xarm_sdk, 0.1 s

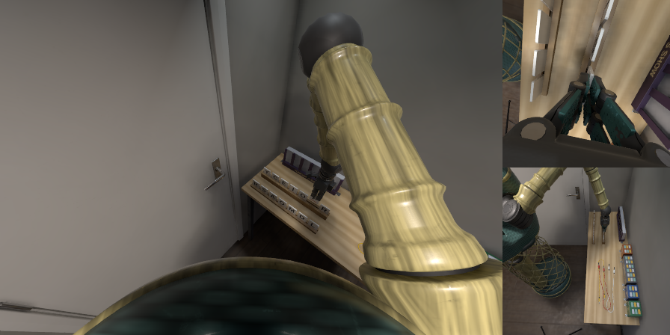R 665 -305 903, 1 0 -100, 76 -65 0, 4. Base. Head 2 48. Camera 129 2 1692, 67 2 -74, 3 -100 0
arm.set_servo_cartesian([664.9, -305.1, 902.9, 179.9, -0.3, 49.6])
arm.set_gripper_position(31)
base.move(0.0, 0.0, 0.0)
head.move(2.0, 48.0)

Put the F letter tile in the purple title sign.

arm.set_servo_cartesian([683.9, -298.7, 943.6, 179.9, -0.3, 49.6])
arm.set_gripper_position(0)
base.move(0.1, 0.0, 0.0)
